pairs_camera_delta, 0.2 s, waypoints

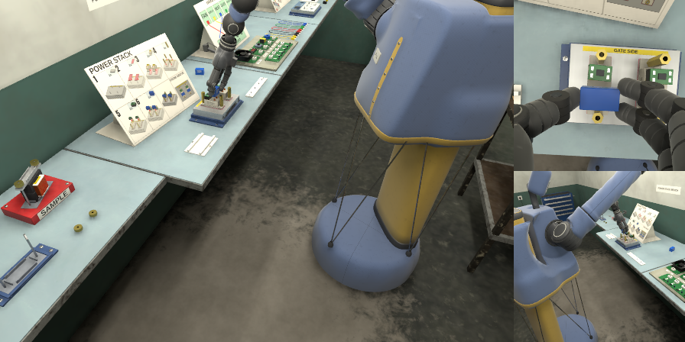R -163 -325 1391, -32 67 67, 33 -59 74, 36, tips 0 -30 176, 15 29 178, -15 29 178. Base. Camera 1579, 3 -77 -63

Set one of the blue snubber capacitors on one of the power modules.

position x=+0 y=+4 z=+3 rotation rx=+0.3 ry=+0.1 rz=-0.1 grip=-15 thumb thumb_x=+0 thumb_y=+12 thumb_z=-3 index index_x=+0 index_y=-10 index_z=-3 middle middle_x=+0 middle_y=-9 middle_z=-2 | base forward=+0 left=+0 turn_left=+0.0
